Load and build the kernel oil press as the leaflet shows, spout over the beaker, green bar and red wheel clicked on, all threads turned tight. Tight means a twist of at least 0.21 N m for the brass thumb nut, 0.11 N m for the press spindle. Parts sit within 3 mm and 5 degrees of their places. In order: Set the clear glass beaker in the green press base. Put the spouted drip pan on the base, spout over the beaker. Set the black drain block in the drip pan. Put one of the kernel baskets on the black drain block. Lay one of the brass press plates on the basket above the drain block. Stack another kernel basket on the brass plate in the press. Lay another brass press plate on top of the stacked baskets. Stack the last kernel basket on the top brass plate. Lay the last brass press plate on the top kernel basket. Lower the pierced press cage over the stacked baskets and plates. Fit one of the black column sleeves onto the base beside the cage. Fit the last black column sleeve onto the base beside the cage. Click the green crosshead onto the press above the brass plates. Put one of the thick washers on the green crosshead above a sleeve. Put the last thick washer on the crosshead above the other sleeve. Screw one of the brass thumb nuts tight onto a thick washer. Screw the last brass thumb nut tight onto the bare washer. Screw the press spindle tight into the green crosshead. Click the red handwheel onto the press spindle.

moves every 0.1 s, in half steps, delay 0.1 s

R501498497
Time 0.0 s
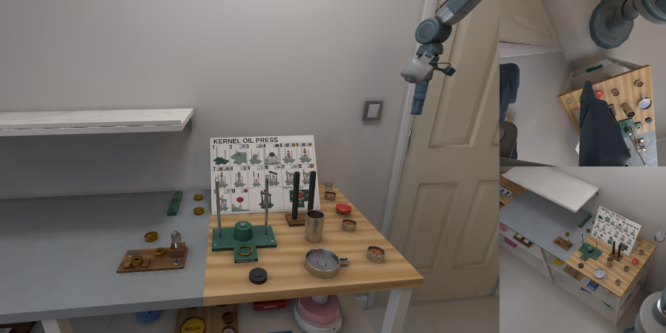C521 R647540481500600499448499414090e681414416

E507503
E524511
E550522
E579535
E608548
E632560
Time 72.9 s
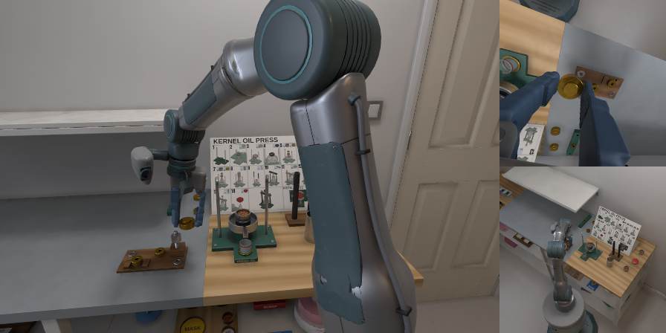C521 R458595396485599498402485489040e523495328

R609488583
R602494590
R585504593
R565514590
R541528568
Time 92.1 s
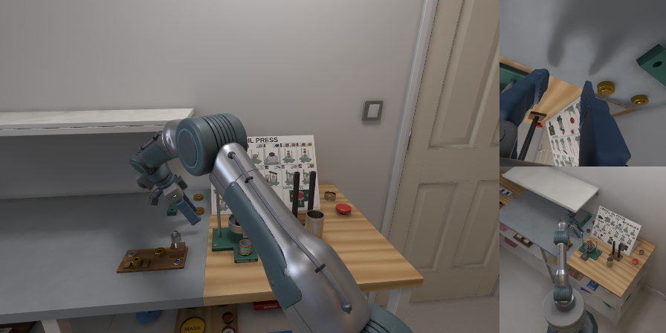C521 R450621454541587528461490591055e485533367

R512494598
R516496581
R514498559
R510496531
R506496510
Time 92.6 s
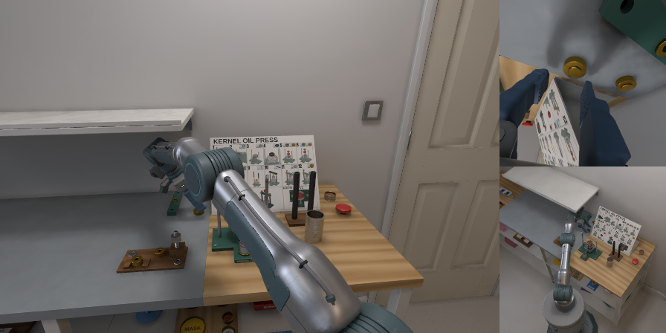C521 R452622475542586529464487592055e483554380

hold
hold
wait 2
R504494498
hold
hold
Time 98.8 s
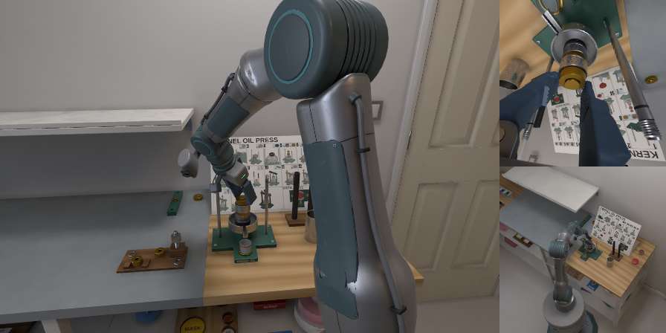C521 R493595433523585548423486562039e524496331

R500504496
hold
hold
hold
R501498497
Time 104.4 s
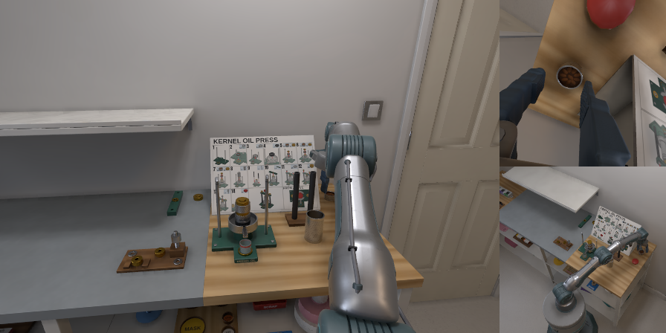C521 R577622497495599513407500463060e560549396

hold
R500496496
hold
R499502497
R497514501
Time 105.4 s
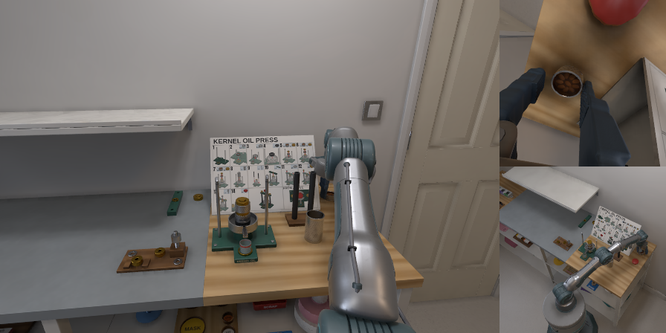C521 R577629497495599513407500463060e560551397

R501502498
R501498498500500500477
hold
hold
hold
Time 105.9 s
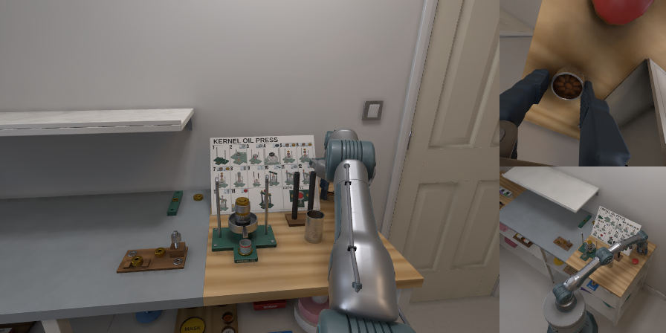C521 R578630498495599513407500463047e561553397

hold
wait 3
R499484497
R500470496
R500448487
R501428475
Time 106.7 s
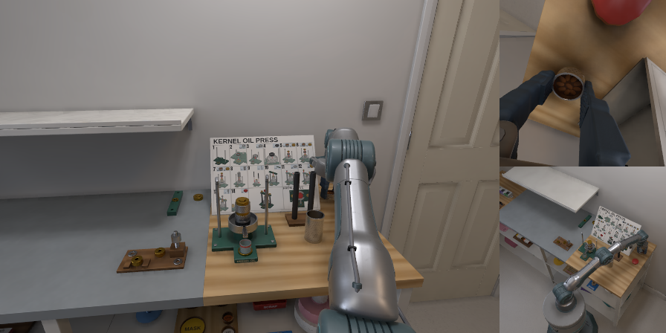C521 R578628498495599513407500463046e561552397

R502410454
R502400437500498500500
R499398421
R492400412498498499500
R479404407496498499500
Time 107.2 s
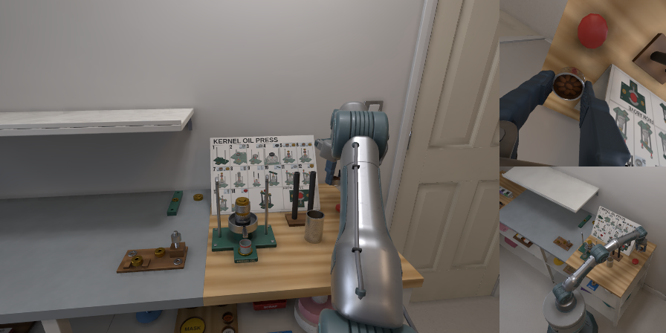C521 R579606486495599514407500463046e560531384

R466408408496496499500
R447416412
R431424417
R412434426497498501500
R398442436
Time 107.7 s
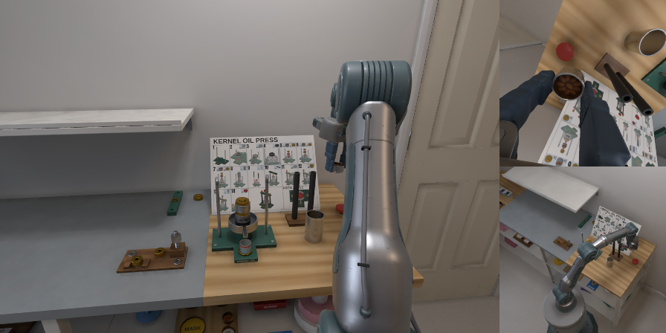C521 R569584463495599513408501461046e552509362

R388454447
R381460453
R374468460
R371474463
R370482465499502502500
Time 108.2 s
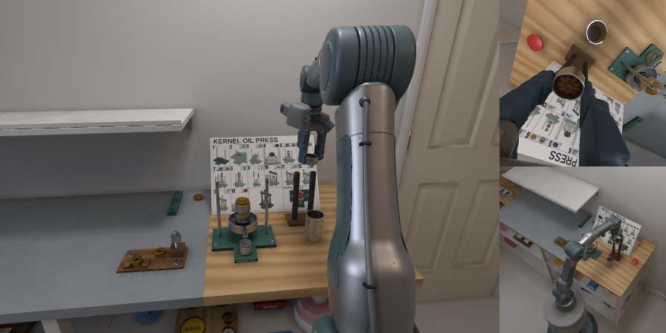C521 R540572449495599512408500460046e541500347

R372486464
R371492462499502502500
R373500457
R380516449501502503500
R391530444
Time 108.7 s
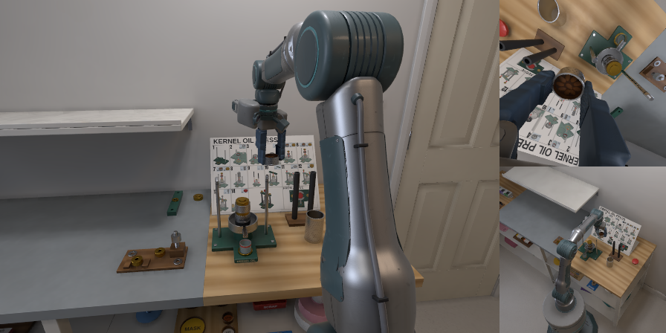C521 R508570440496599512407501462046e532497340

R416554445
R441574456
R469574472
R488558487499502502500
R500530496
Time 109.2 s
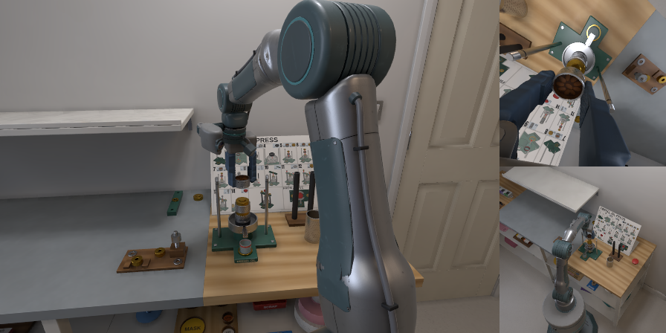C521 R488585428495599512407500463046e528496335

R501510498
hold
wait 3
R503498499
R504498500
hold
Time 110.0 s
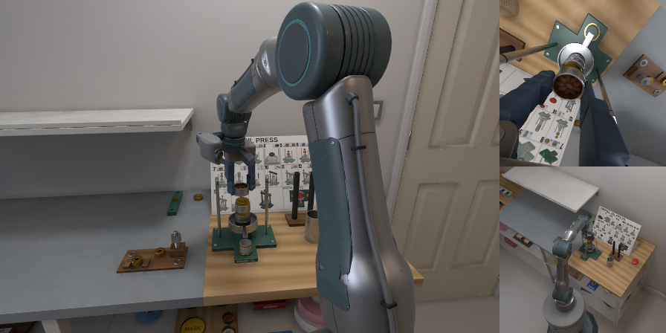C521 R488589427495599512407500464046e527497336

hold
hold
R505508493
R506520489
R505518491
R503510497
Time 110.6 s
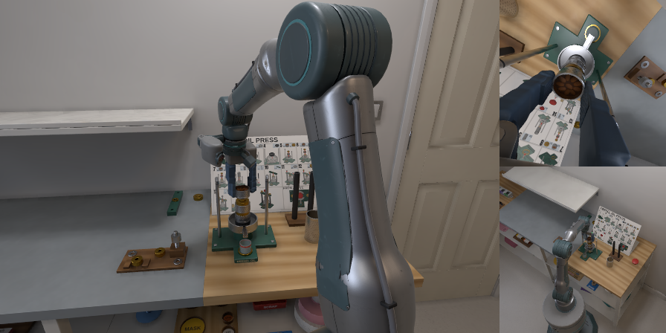C521 R489592427495599512407500464046e527497336

R502508501498500499500
R499508502
R500506500
R500504496
R502500494
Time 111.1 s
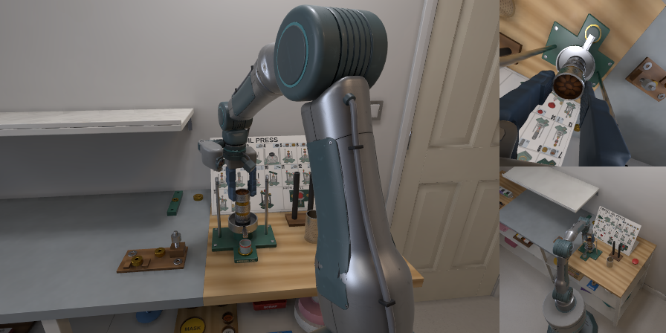C521 R489594427495599511407500464046e527497337

hold
hold
hold
R501498498500500500510
R501498498500500500509
hold
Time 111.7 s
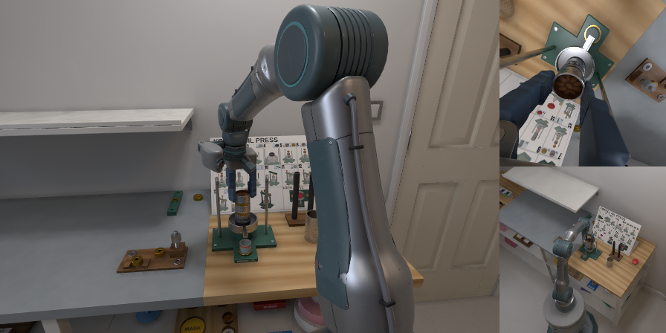C521 R489595427495599511407500464048e527497337

hold
hold
R499498497
hold
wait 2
R501468498
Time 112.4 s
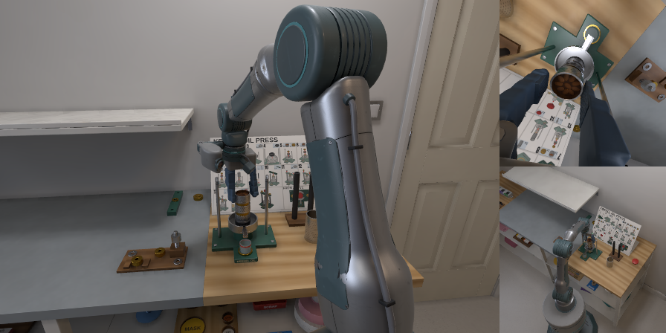C521 R488595426495599511407500464055e527497337

R500438500502500501500
R496422509506504502500
R488430527510506502500
R466458553515508499500
R444492572520510498500
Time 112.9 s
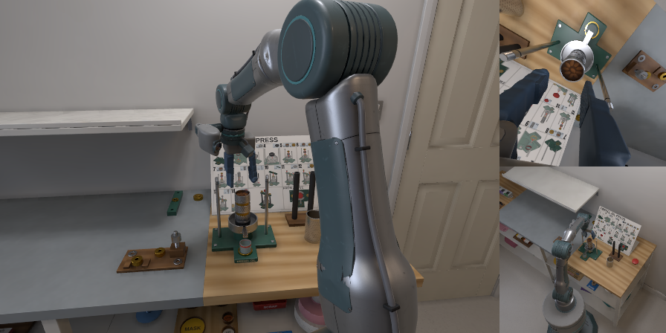C521 R487582429495599515406500466055e528496334

R420528569525510501500
R405550550530510503500
R396562525534512502500
R393566512534514503500
R394570512534516506500
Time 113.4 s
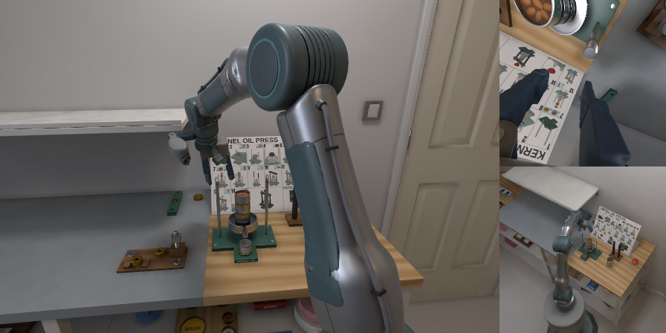C521 R466589444498593537403507476055e517501343

R400574524533518511500
R415572550533520514500
R431564576531522517500
R454552599530524521500
R472542614526524522500
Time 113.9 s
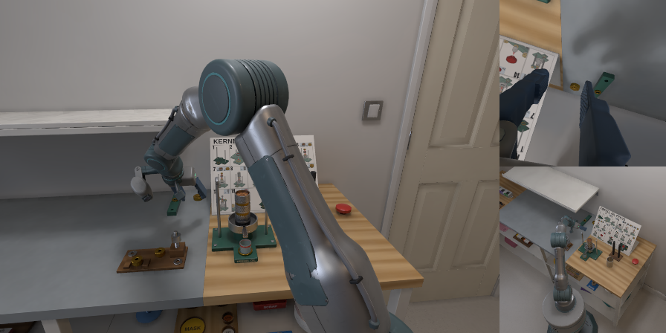C521 R443607454501579561400504496055e499512352

R488534624518520520500
R496530628511516518500
R503526628507512514500
R506524624504508510500
R508518600502504506500
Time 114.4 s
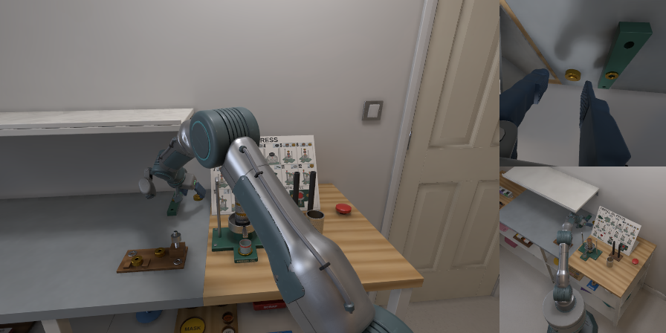C521 R438617486501571571401489513055e490532371

R510510572
R508500538
hold
hold
hold
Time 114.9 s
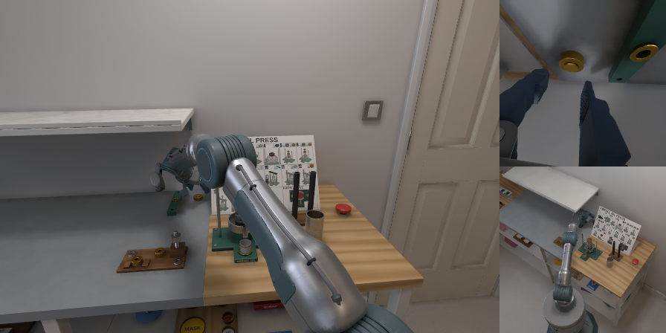C521 R439620503501570571402486515055e490546381

R502510498
R504520498
R504526498
R504522498
R504518498
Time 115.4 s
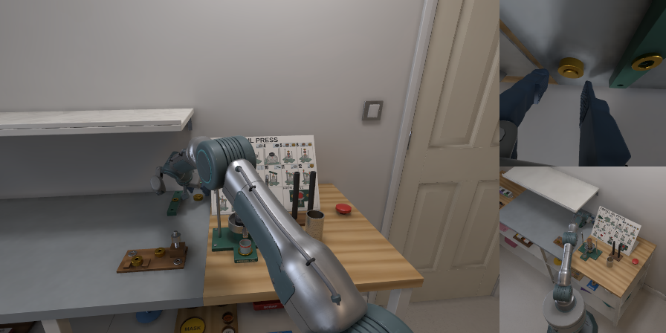C521 R439624503501570571402486515055e489547381

R504512498
R506504498
R506498498500500500475
hold
hold
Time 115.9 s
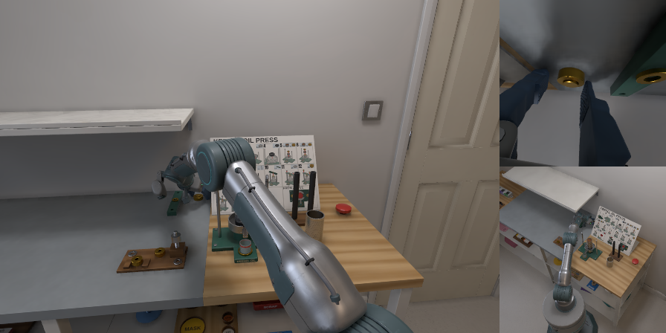C521 R440628503501570571402486515055e489548382

hold
hold
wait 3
R504496496
hold
hold
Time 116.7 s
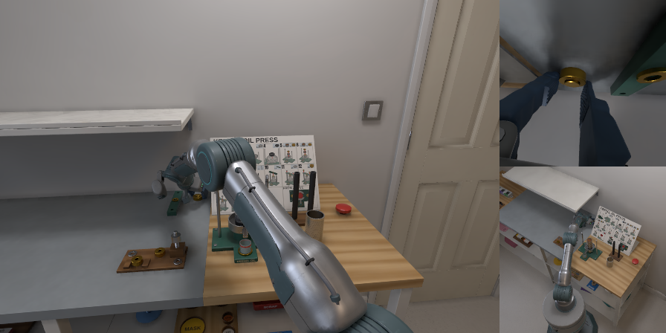C521 R440628502501570571402486515039e489548382

hold
R502484498
R502470494
R502454474500502500500
R505446446500504502500
R507446409500510502500
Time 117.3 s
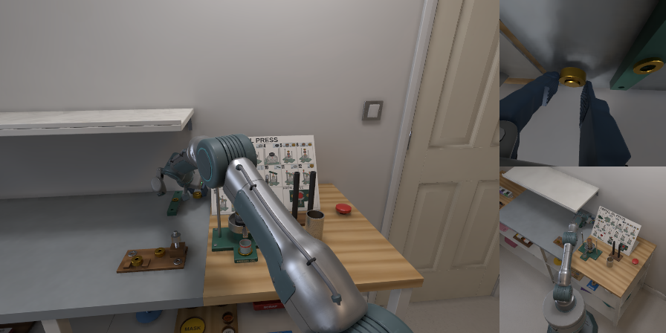C521 R440623501501570571402486515039e490544380

R511452383498514504500
R514460369496518506500
R517466366497520506500
R520470365497522506500
R524470365497522507500
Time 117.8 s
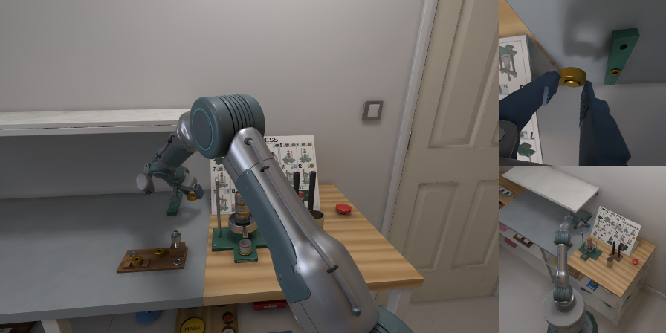C521 R442612472506571570405482527039e493522361

R531468366497522507500
R538466369499522504500
R548464374499522502500
R558458379498520501500
R573450388498518499500
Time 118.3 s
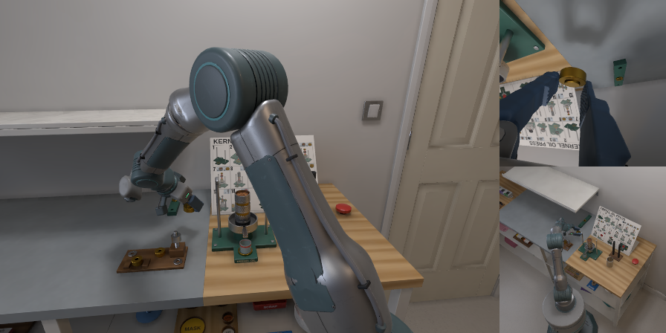C521 R451604438516571568413477544039e501506341

R584444400497516497500
R598438419496514495500
R609430439497512493500
R616424465497510493500
R614422494498510492500
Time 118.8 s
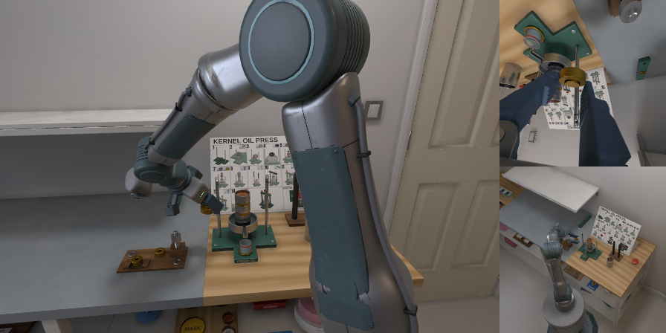C521 R473589415525572565418480554039e520494322

R595426531498510492500
R573438563498508492500
R543466583499508494500
R521494585500506496500
R507522561502504496500
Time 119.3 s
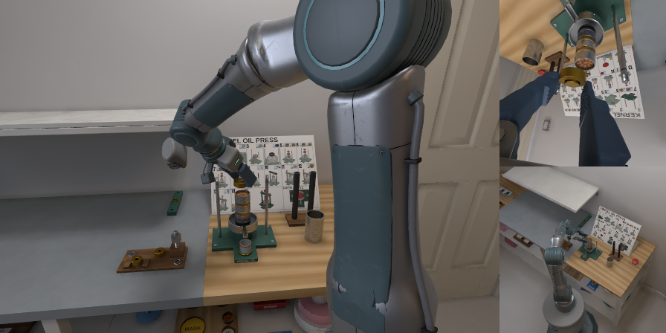C521 R494574425533572561421486560039e530492318

R502536534
R500526512502502499500
hold
hold
R502498499
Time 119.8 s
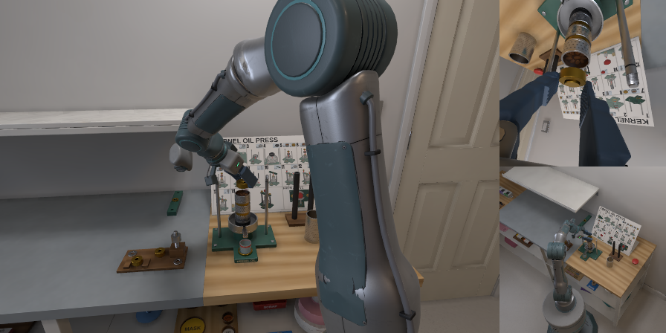C521 R494580434537571561423487562039e524494326

R501500497
R498512494
R496524491502500499500
R497522492
R501514497
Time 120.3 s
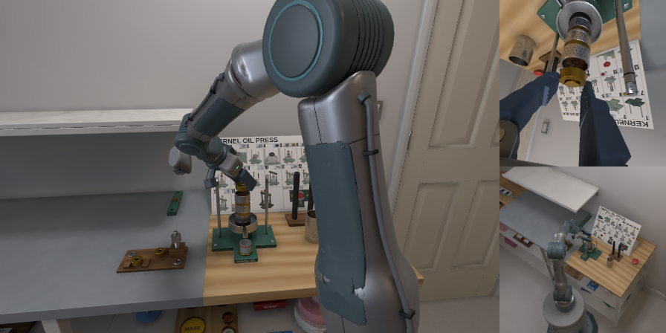C521 R494583433537570561423486562039e523495327

R503506501
R506506501
R504504499
R502502499
R501500497
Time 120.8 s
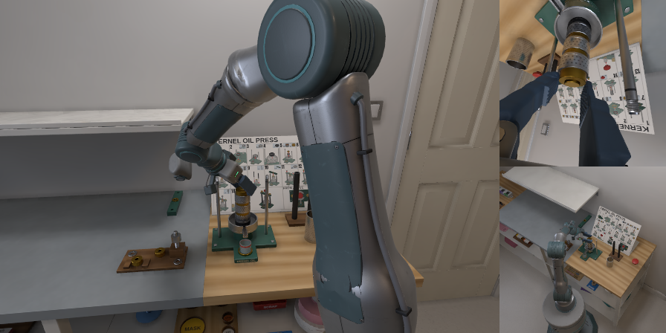C521 R494586433537570561423487562039e522495328

hold
hold
R502500499501500502510
R502498499501500502508
hold
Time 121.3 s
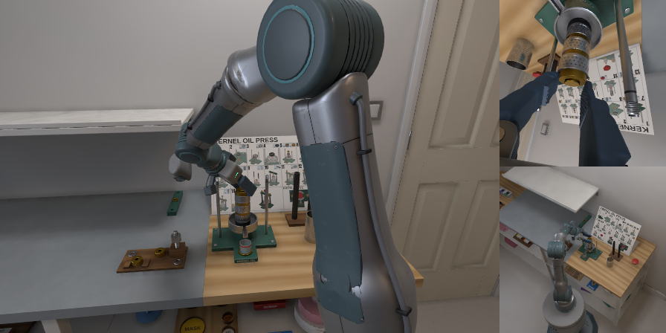C521 R494587433537570561422487562047e522495328

R502498499500500500500
hold
R499496498
R500496500
hold
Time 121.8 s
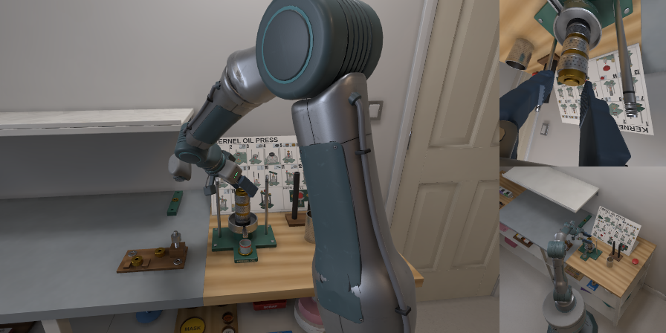C521 R493587433537570561422487562047e522495328

R502498499
hold
hold
R503476498
R506458494
R520456480496500505500
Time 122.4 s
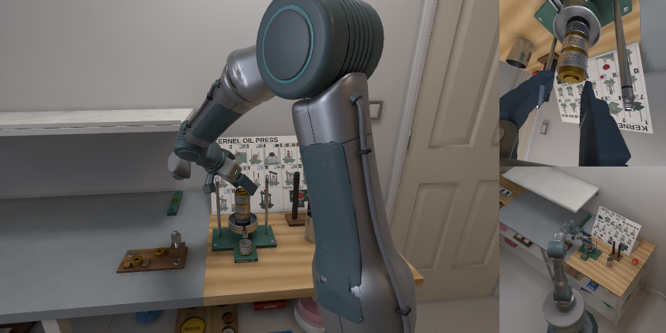C521 R493584433537570561422487562047e522495328

R540470462491502508522
R567472442483504514500
R586472431475506521500
R597484443471508524500
R594506469468510524500
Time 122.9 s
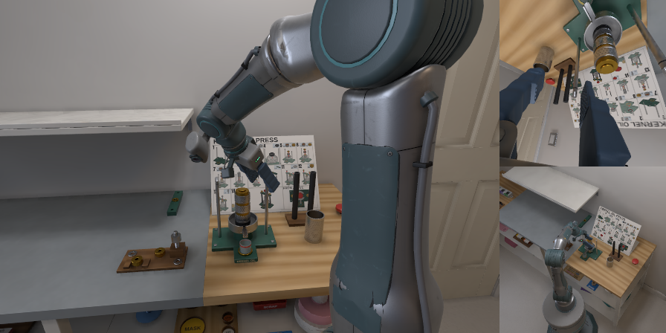C521 R508576421529582550426486566070e534492314

R592536504465510523500
R591558530464510525500
R586574542461512525500
R582580544463512524500
R579582542466510522500
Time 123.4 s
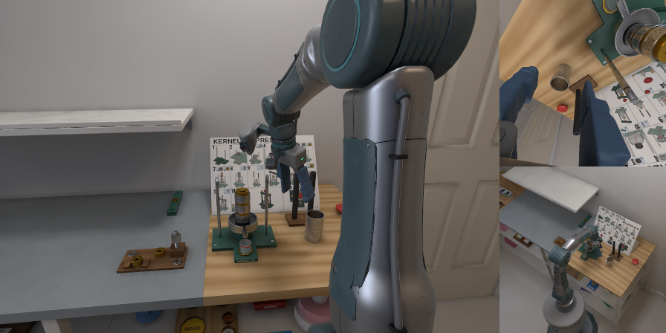C521 R531589426511598519435493576069e537493322

R577578537470508518500
R564564530481506512500
R546546521490504505500
R524522509
hold
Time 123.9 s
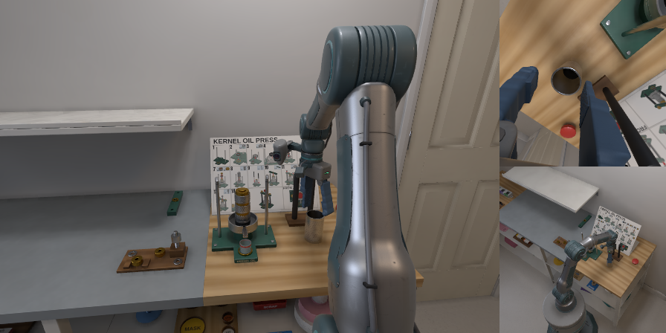C521 R547606434499600499441500580069e542500348

hold
hold
hold
hold
R497498498
hold
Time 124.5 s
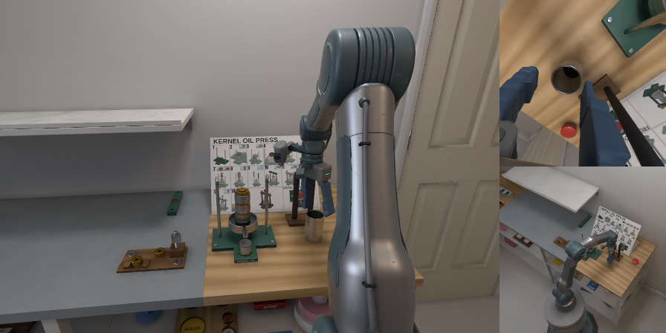C521 R547606435500600500441500580069e542501349

hold
hold
R498510499
R497522498
R498540499
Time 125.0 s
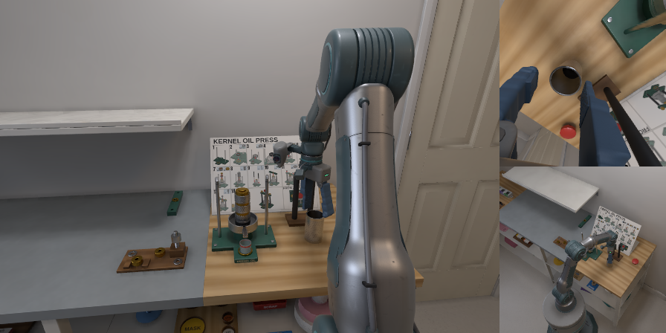C521 R547608435500600500440500580069e542501349

R501550498502500501500
R501542496
R501520496
R501504496
R501500496500500500476
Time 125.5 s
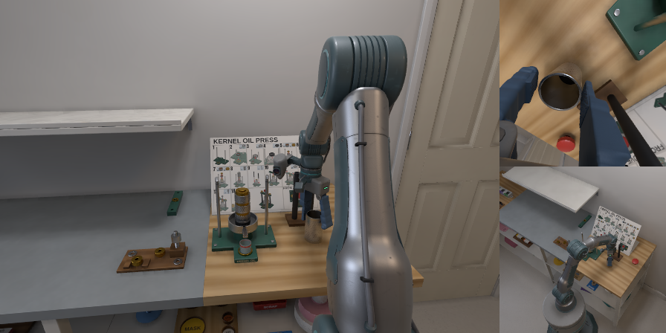C521 R547617434500600500441500580069e543503353

hold
hold
hold
hold
hold
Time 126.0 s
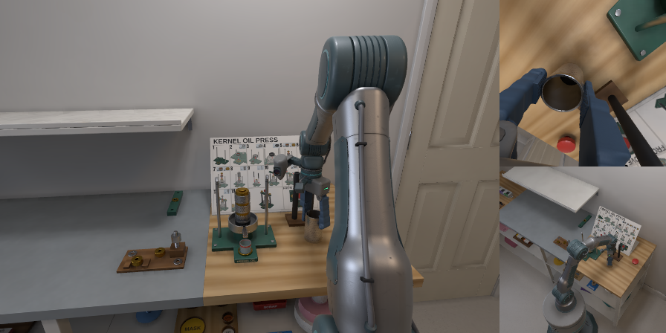C521 R547617434499600500440500580058e543503353

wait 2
R500484497
R500466497
R496444492
R488426486500498500500
R467414471500492500500
R446408459498486499500
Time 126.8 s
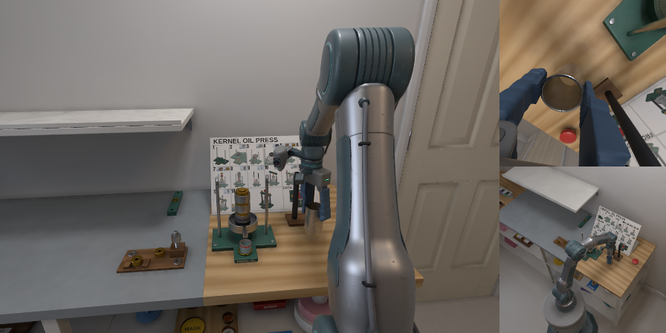C521 R546608433499600500440499580058e542500347

R428410452498480499500
R420412452500476500500
R413414457499474501500
R411414462499474501500
R408418470499474501500
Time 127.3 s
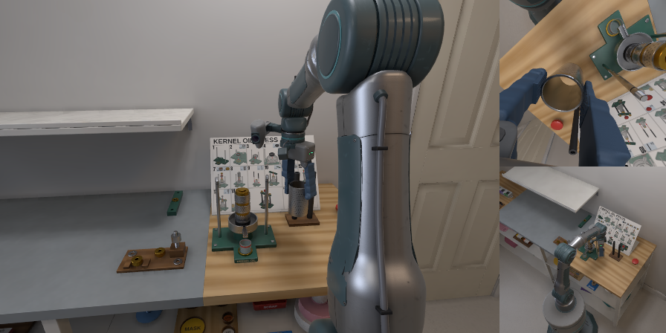C521 R528585422500600501427500568058e537494330

R405424478498474501500
R401434493498474501500
R399450512498476501500
R403478538498478501500
R415502556501482502500
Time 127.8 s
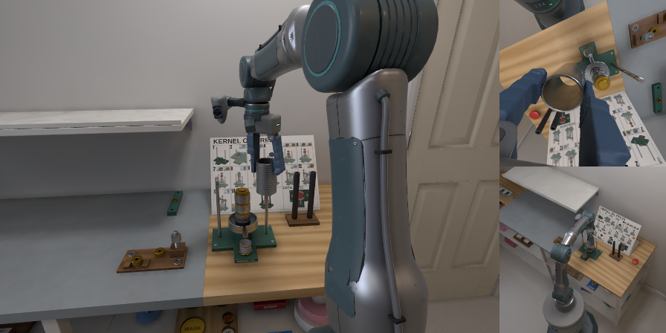C521 R503567419500600500413500550058e533494329

R440516557501486502500
R464518544501490502500
R485510523
R495502509
hold
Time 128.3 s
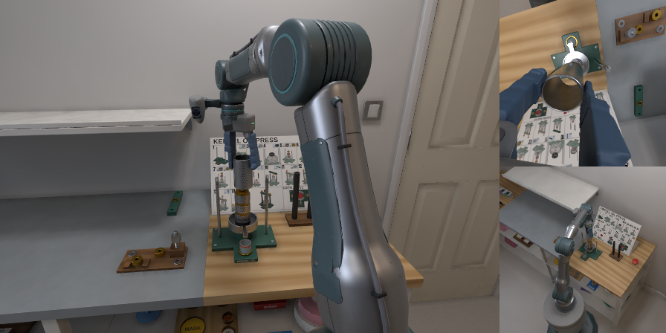C521 R489570431500600499408500540058e525499343

hold
hold
hold
R506496498
hold
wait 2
